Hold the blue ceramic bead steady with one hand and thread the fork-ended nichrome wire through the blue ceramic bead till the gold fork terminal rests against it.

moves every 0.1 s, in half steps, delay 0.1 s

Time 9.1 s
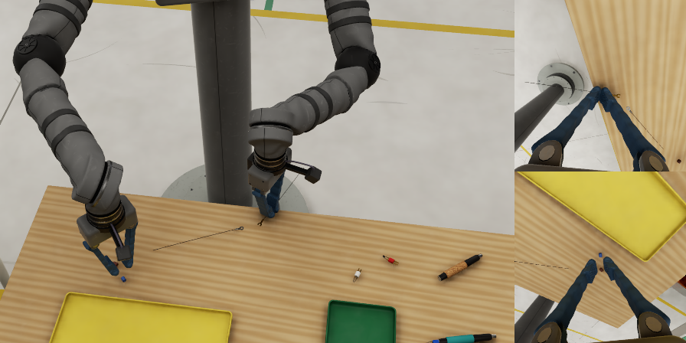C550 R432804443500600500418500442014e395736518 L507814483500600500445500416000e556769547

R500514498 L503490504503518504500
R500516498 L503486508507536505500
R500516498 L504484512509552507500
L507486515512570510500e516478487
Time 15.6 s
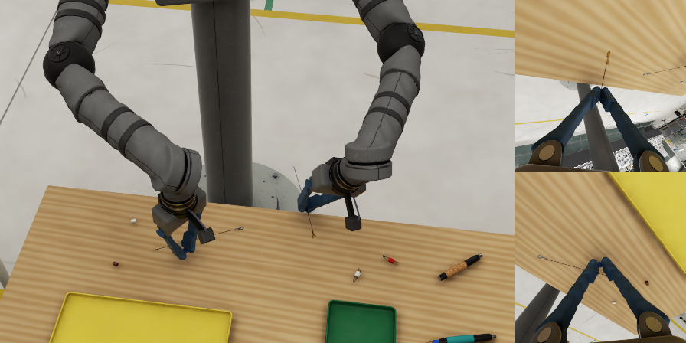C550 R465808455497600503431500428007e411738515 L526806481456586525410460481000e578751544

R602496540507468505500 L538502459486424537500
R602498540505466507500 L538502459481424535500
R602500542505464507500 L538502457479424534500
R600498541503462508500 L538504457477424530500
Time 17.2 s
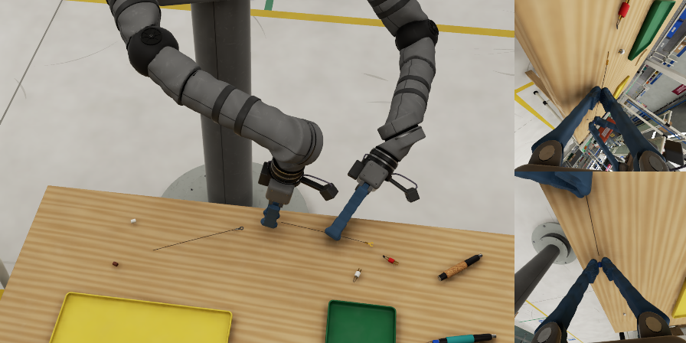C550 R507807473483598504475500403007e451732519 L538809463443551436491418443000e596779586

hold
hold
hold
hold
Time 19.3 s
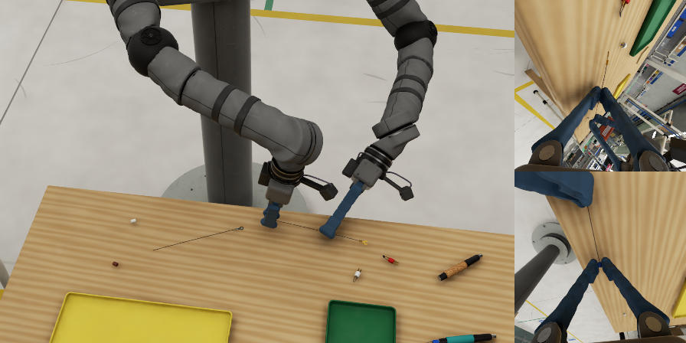C550 R507807473483598504475500403007e451732519 L535809464443551436491418443000e596780586

L490500504
L490500504
hold
hold
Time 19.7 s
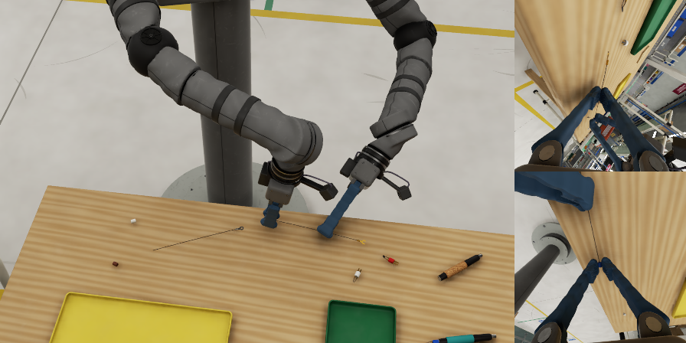C550 R507807473483598504475500403007e451732519 L534809464443551436491418443000e596780586

hold
L498500500
L496500501
L492498501
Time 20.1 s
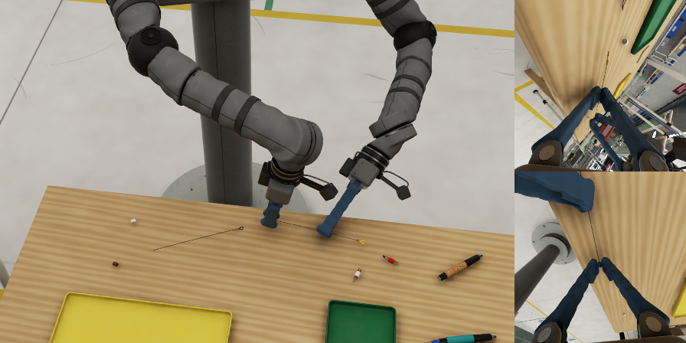C550 R507807473483598504475500403007e451732519 L534809464443551436491418443000e595780586

L488498502
L481498505
L475500506500500502500
L469500507
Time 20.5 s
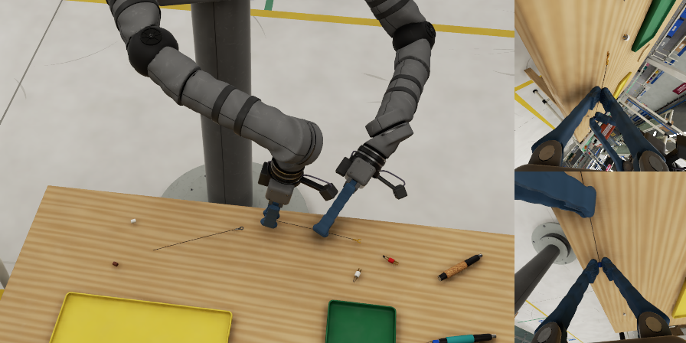C550 R507807473483598504475500403007e451732519 L531809465443551436491418443000e595781586

L467500507
L463498510500500502500
L461498510
L459498511501500504500
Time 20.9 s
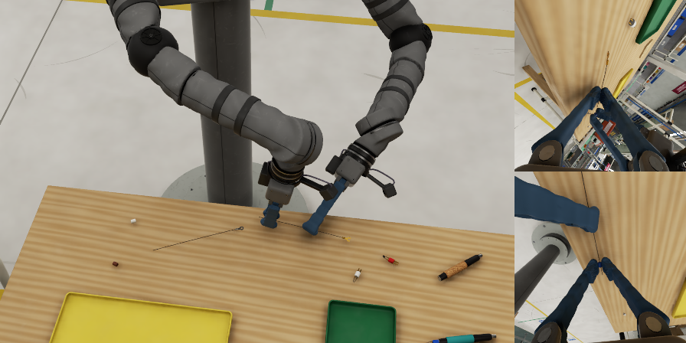C550 R507807473483598504475500403007e451732519 L526808466442550436492418443000e593782586

L461498510501500504500
L463500510501500506500
L467500509
L471498507501500506500
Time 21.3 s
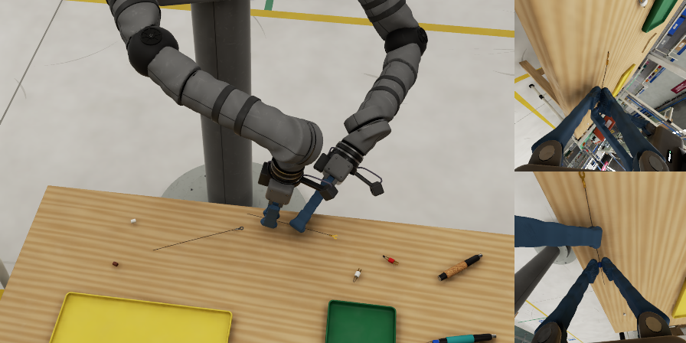C550 R507807473483598504475500403007e451732519 L519808468441549436494418443000e591784586

L475498506
L483498505503500504500
L488500504
L494500501
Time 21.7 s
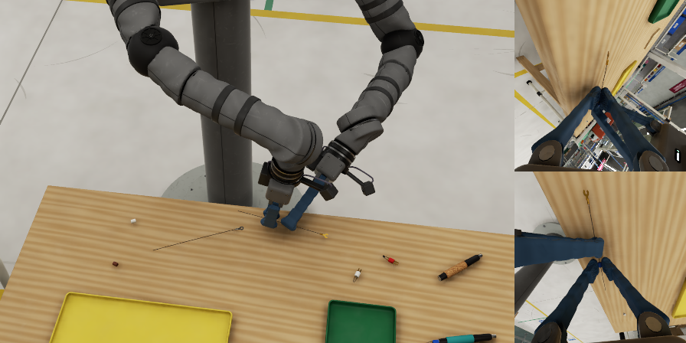C550 R507807473483598504475500403007e451732519 L515808469440548436496419442000e589786586

hold
hold
hold
hold
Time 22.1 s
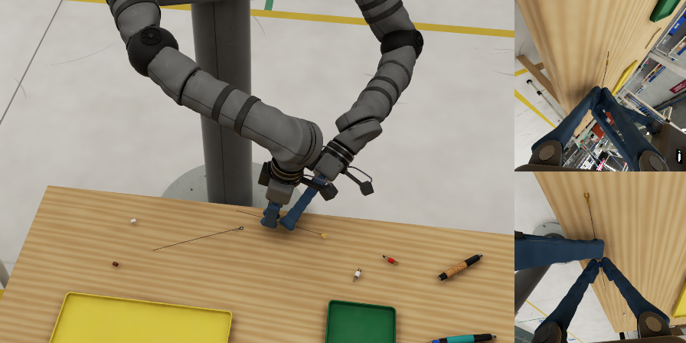C550 R507807473483598504475500403007e451732519 L515808469440548436496419442000e588786586

hold
hold
L500500500500500500512
hold
hold
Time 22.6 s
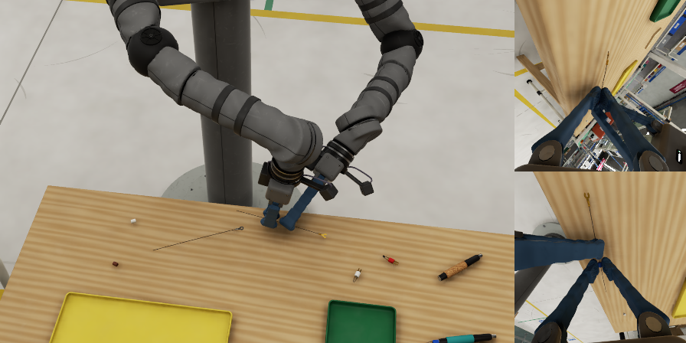C550 R507807473483598504475500403007e451732519 L515808469440548436496419442000e588786586

hold
hold
hold
hold
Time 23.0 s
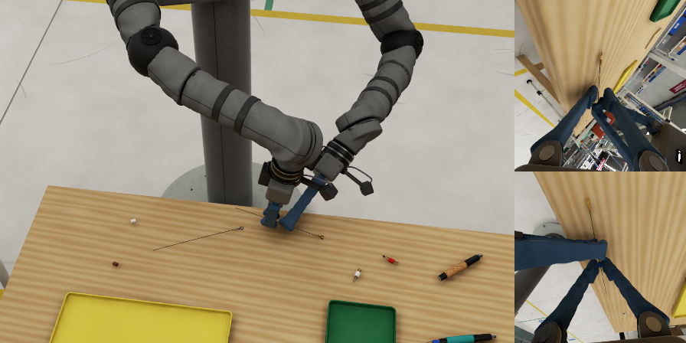C550 R507807473483598504475500403007e451732519 L515808469440548436496419442012e588786586

hold
hold
hold
hold
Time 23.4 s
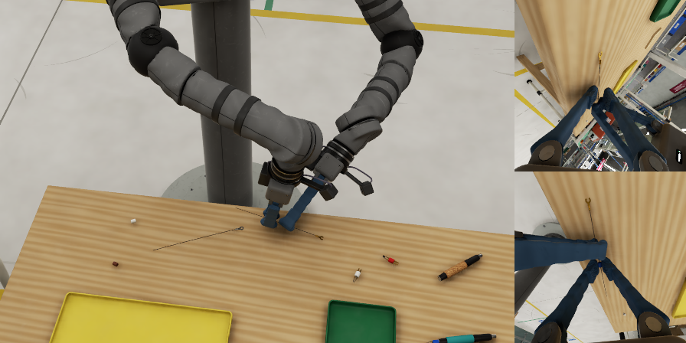C550 R507807473483598504475500403007e451732519 L515808469440548436496419442012e588786586

L504498512
L506496525500496498500
L509494545497492496500e508514547
L506492560499488494500e502524561
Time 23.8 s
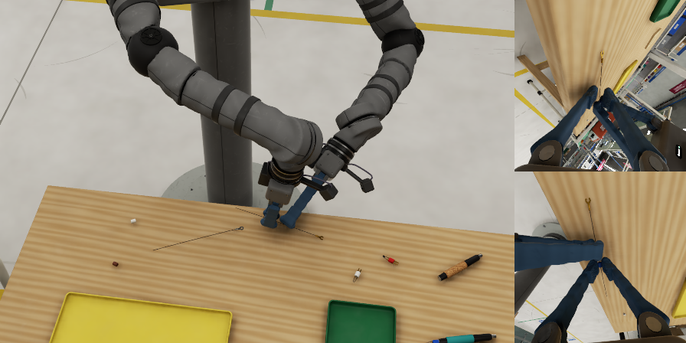C550 R507807473483598504475500403007e451732519 L515808471441548436497419442012e589786587

L498492565498482490500
L490492562498474486500
L480492554499468482500
L475490543499464480500
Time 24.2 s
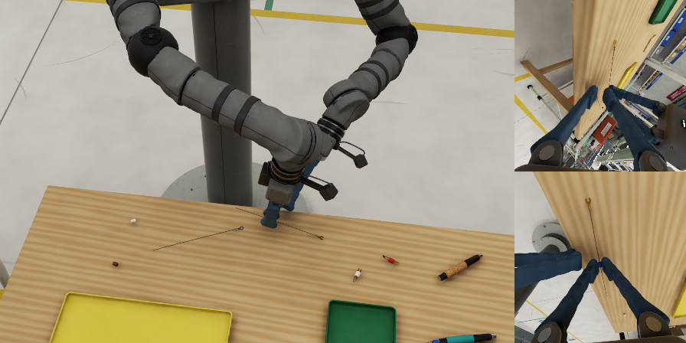C550 R507807473483598505475500403007e451732519 L515807482451551429498418442012e588791598

L471488531501462480500
L465490522501462480500
L461490512503462479500
L458492505503462479500
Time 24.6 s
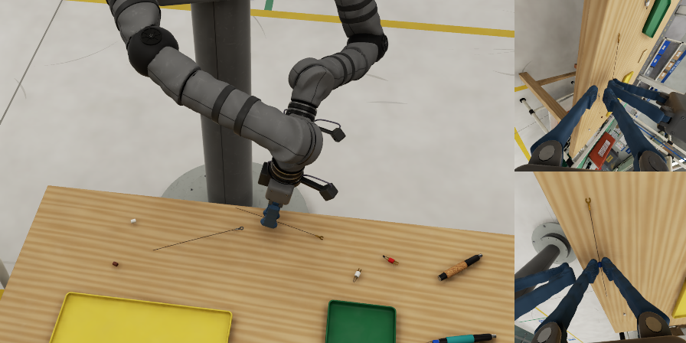C550 R507807473483598505475500403007e451732519 L510805487473556422501419442012e571800604

L454490491505462479500
L452490479505466481500
L453490461504474485500
L461492450502482489500
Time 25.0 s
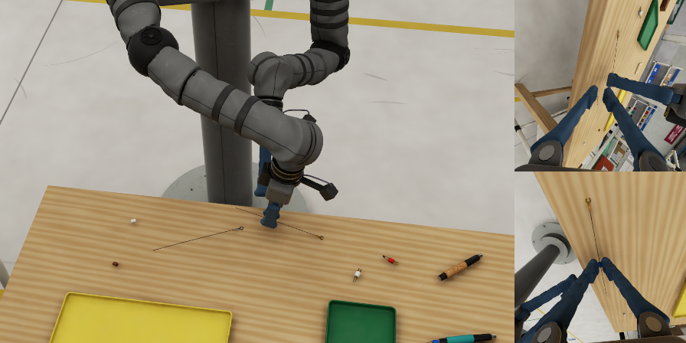C550 R507807473483598505475500403007e451732519 L503803486495559420504420440012e548805601

L473496448
L485498456
L494498473
hold
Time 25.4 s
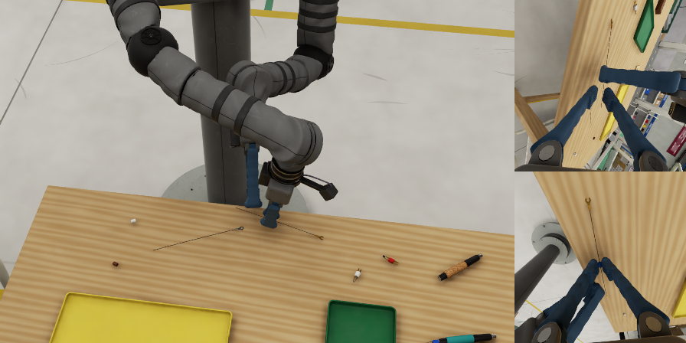C550 R507807473483598504475500403007e451732519 L498803477502560420504420440012e537803593

hold
hold
L499502496500498502500
L501504492501498504500
L502504486503496506500
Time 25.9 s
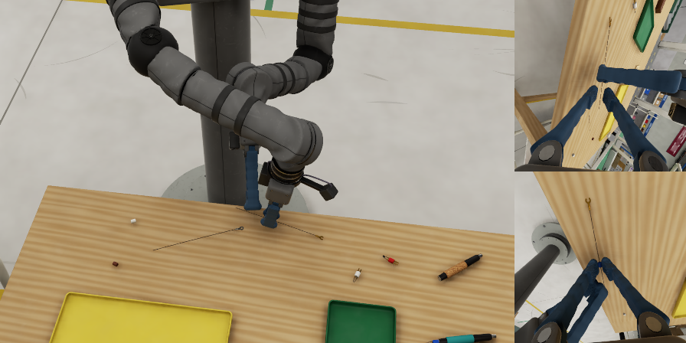C550 R507807473483598504475500403007e451732519 L498803476502560420505420440012e536802591

L503504483503496508500
L501504484503498508500
L502504488501498506500
L503504491501498504500
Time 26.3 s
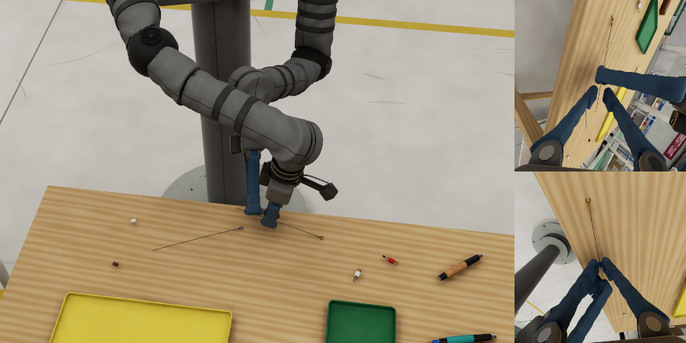C550 R507807473483598504475500403007e451732519 L498803474501562421509421439012e535802589

hold
hold
hold
hold
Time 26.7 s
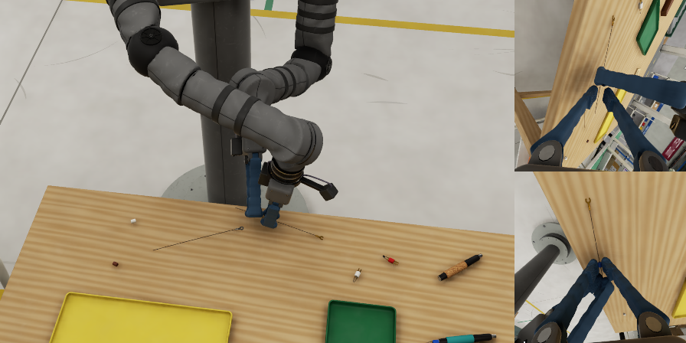C550 R507807473483598504475500403007e451732519 L499804473501562421511422439012e535801589

L498500500500500500488
hold
hold
hold
hold
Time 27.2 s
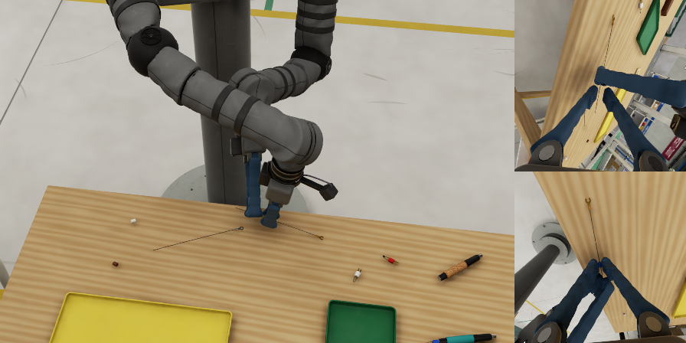C550 R507807473483598504475500403007e451732519 L499804473501562421511422439012e535801589

hold
hold
hold
hold
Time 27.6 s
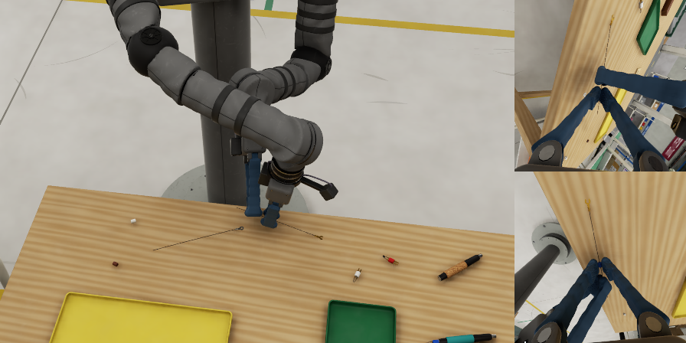C550 R507807473483598504475500403007e451732519 L499804473501562421511422439000e535801589

L496498503500502498500
L492498503499502496500
L487498504499502492500
L483498505496500490500
L479498506496500488500
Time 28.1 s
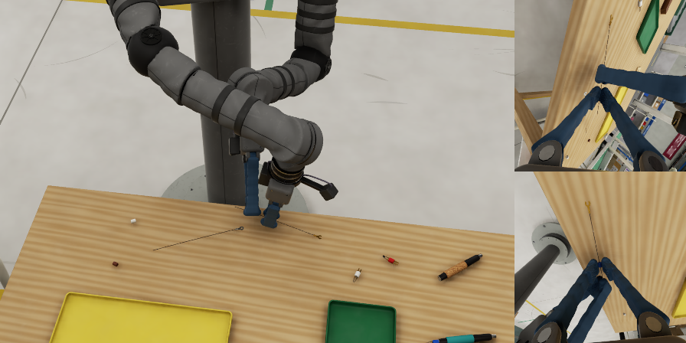C550 R507807473483598504475500403007e451732519 L498804473501561421509421439000e535801589

R500500500500500498500 L473500506496500488500
R500500500497500494500 L471500507498500486500
R500502500496500490500 L469502509498500486500
R500502500496500487500 L469502509495502485500
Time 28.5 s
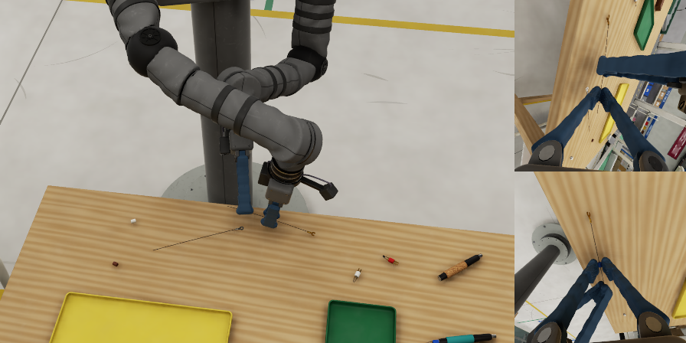C550 R507807473484599504475500403007e450732518 L493803474506560420503420440000e532801589

R502502500497500484500 L467506509495502485500
R500500500497500484500 L467508509495502485500
R500500500497500484500 L465508510495500485500e491496491
R500500500496500487500 L467510509495500485500e501494484
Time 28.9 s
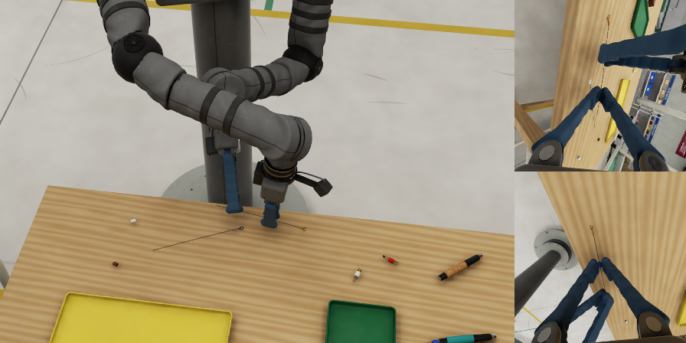C550 R507807473492600502475500403007e442734517 L488804476510557419496418442000e529801589

R502500500496500487500 L469510509495500485500e503494483
R502500500496500487500 L471512509495502485500
L477510508498502488500
L485508505499502492500e500496490
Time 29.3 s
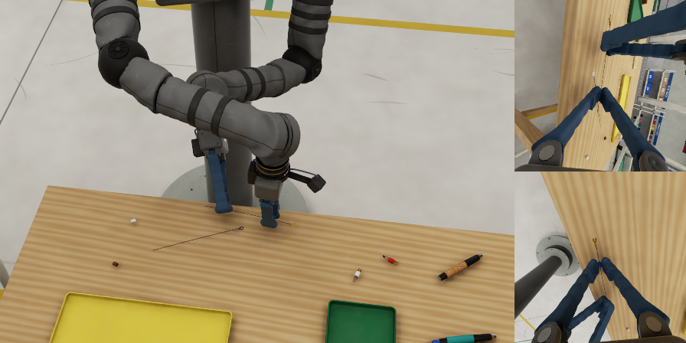C550 R507807473500600500475500403007e436736516 L483806477515554417488418445000e529800586

R500500500 Le504496489
L498502500500500498500
hold
hold
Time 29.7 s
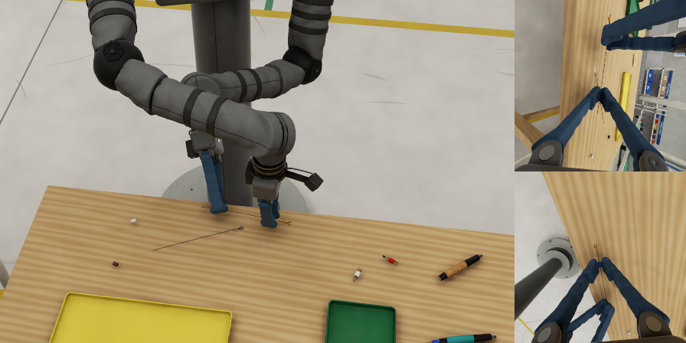C550 R507807473502600499475500403007e434737516 L481807478516553417485418445000e529799585

hold
L494500503
L490500504
L485500505e495498495
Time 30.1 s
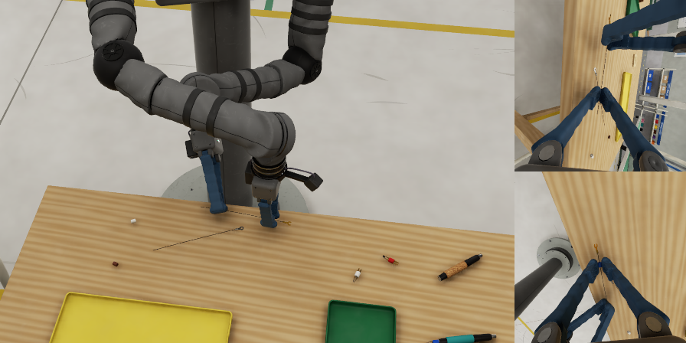C550 R507807473502600499475500403007e434737516 L480807478517553417485418445000e529799585

L485500505e498496490
L482500503e502494486
L483500505e502494486
L486500502
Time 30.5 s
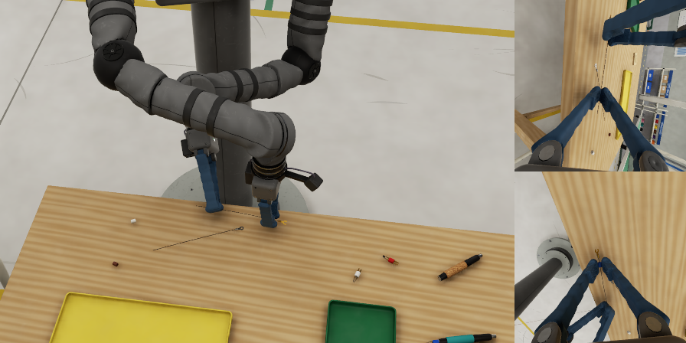C550 R507807473502600499475500403007e434737516 L478807479517553417485418445000e528799584

L490500502
L492500501
Le505496491
hold
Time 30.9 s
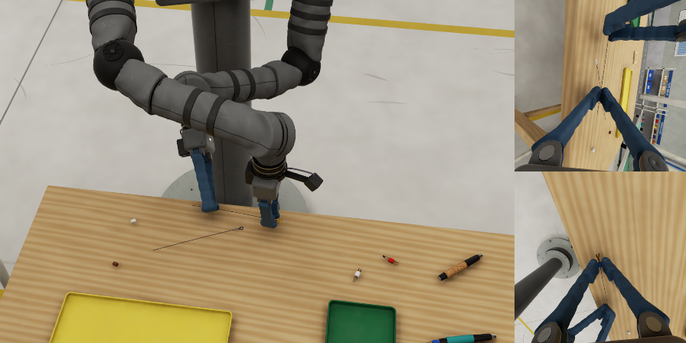C550 R507807473502600499475500403007e434737516 L476807479517553417485418445000e528798582

hold
hold
L498500500
hold
hold
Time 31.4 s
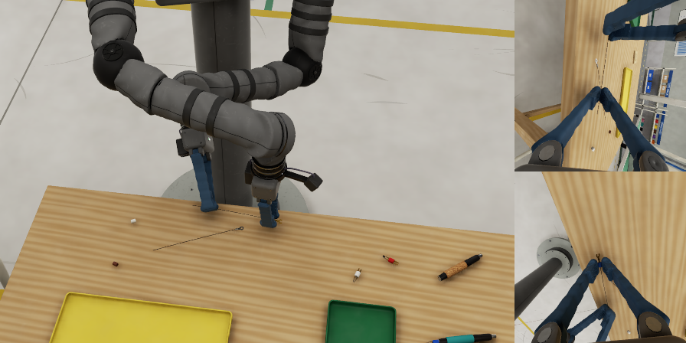C550 R507807473502600499475500403007e434737516 L476807479517553417485418445000e529798581

hold
L500500500
L502500500
hold
hold
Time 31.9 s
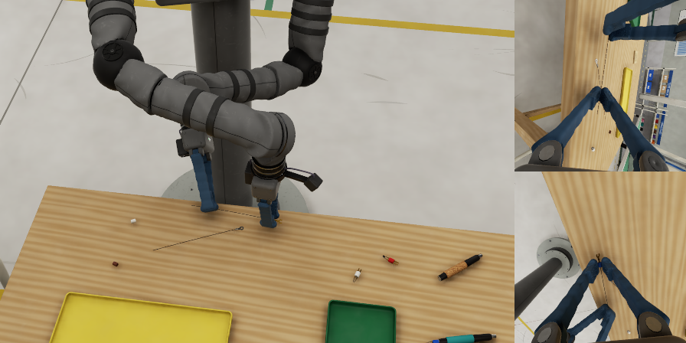C550 R507807473502600499475500403007e434737516 L476807479517553417485418445000e529798581

hold
L502500500
hold
hold
L502500500
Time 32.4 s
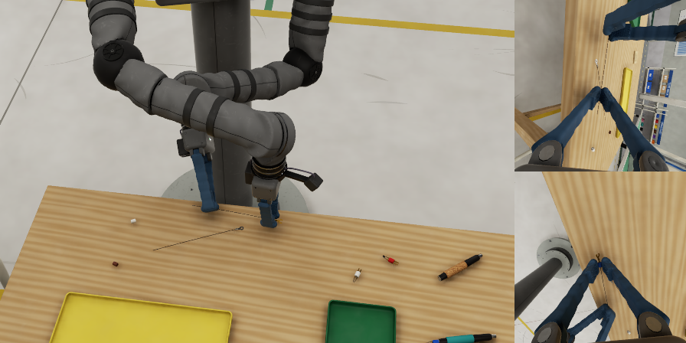C550 R507807473502600499475500403007e434737516 L476807479517553417485418445000e529798581

hold
hold
L502500500500500500512
hold
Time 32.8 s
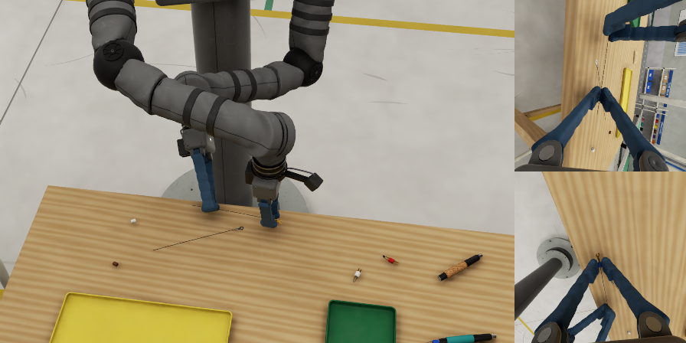C550 R507807473502600499475500403007e434737516 L476807479517553417485418445000e529798581

hold
hold
hold
hold
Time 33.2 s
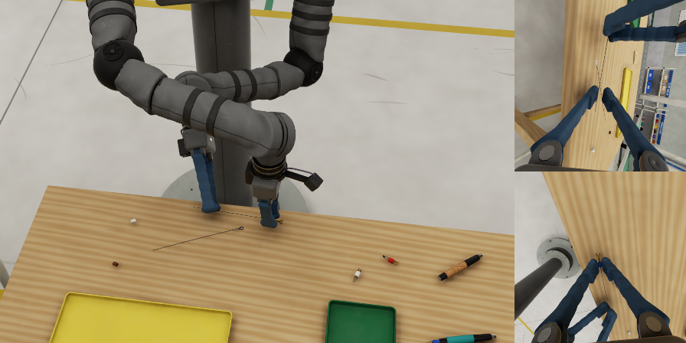C550 R507807473502600499475500403007e434737516 L476807479516553417485418445012e529798581

hold
hold
hold
hold
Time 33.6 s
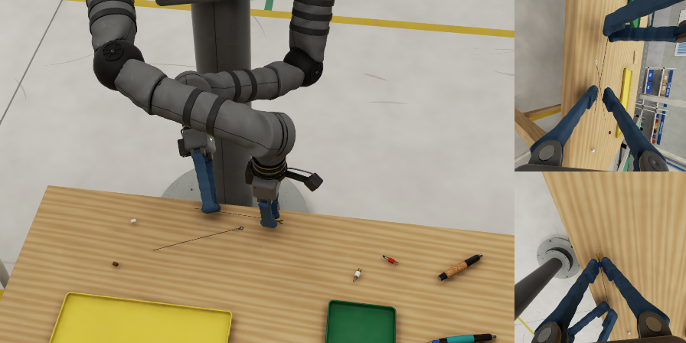C550 R507807473502600499475500403007e434737516 L476807479517553417485418445012e529798581

hold
hold
L500500502
L501498508
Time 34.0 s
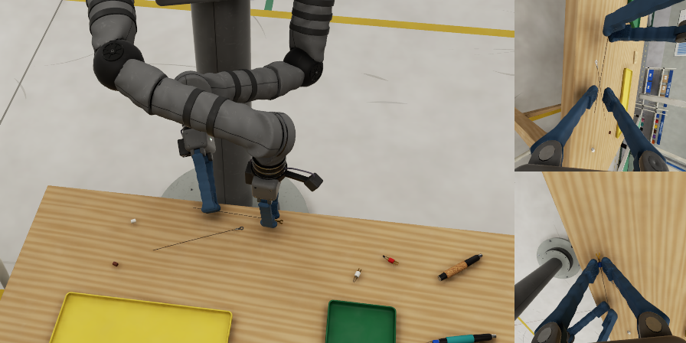C550 R507807473502600499475500403007e434737516 L476807479517553417485418445012e529798581

R500504500 L503498516
R502508500 L508494525
R502516500500500502500 L515488530
R504520499501500504500 L529472530
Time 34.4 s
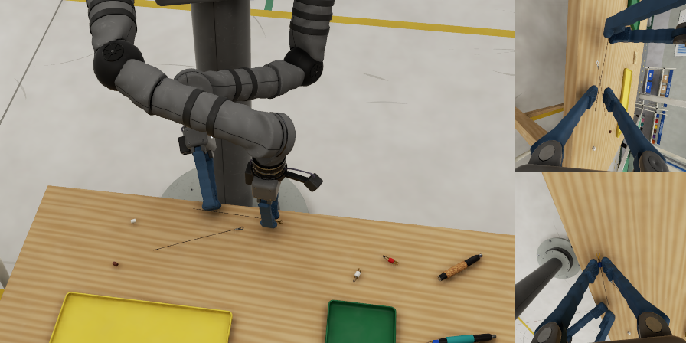C550 R507808473502600499475500403007e434737516 L477806481517553417485418445012e530798583

R502524500 L542456522
R502522500 L545454513
R502520500500500502500 L538462508
R502514500 L523476504
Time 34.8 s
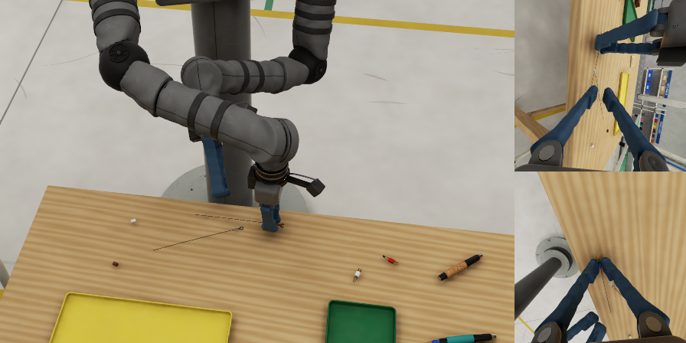C550 R507811473500600500475500403007e436739516 L483801485516553417485418445012e532800586

R502510500
hold
hold
hold
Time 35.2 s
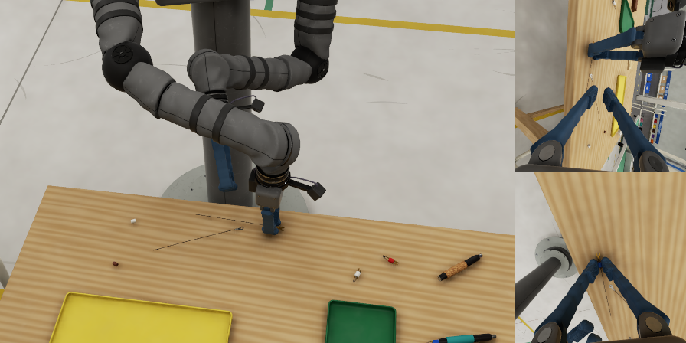C550 R508813472500600500475500403007e438739517 L486798486516553417485418445012e533800587

hold
R500500500500500500506
hold
hold
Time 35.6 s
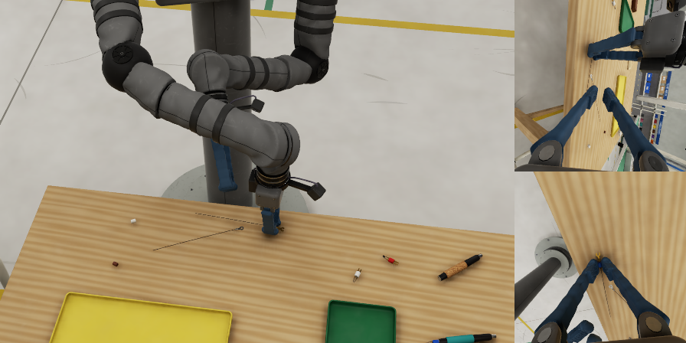C550 R508813472500600500475500403007e438739517 L486798486517553417485418445012e533800587

hold
hold
hold
hold
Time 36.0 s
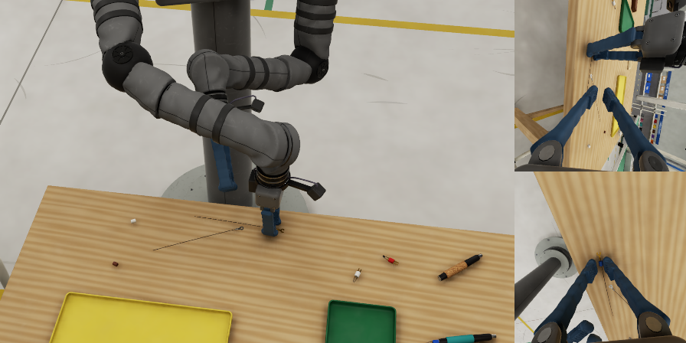C550 R508813472500600500475500403013e438739517 L486798486517553417485418445012e533800587

R500498500
R500494500e500504502
R500488500
R500478500
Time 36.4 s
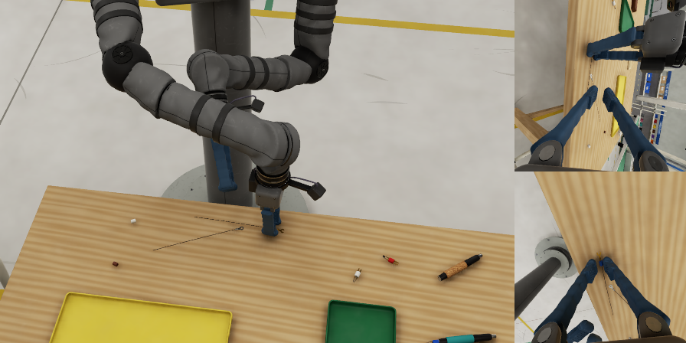C550 R508813472500600500475500403013e438739517 L486798486517553417485418445012e533800587

R500462500
R500438500
R500418500
R498418498
